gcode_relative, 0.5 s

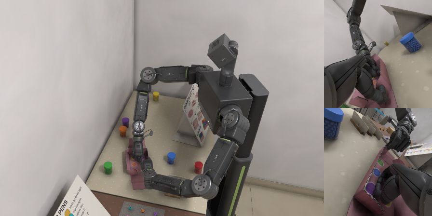R 441 -80 -4, 0 1 -100, 16 99 1, 0, tips 15 34 87, 16 45 88, 6 37 57, -8 35 50, -18 34 46. L 416 26 40, -4 -50 -86, 7 86 -50, 29, tips 13 -11 91, 13 -67 91, 6 -37 62, -8 -34 55, -18 -33 50. Base. Camera 697 1204 1335, -22 -78 -59, -97 23 6

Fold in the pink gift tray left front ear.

T1 M100 (thumb) 0.0 0.9 -0.1
T1 M100 (index) 0.0 -0.9 -0.1
T1 M100 (little) -0.3 0.0 -1.2
T2 G91 G1 X-6.2 Y-41.0 Z-9.7 A0.0 B0.0 C0.0 S28.3
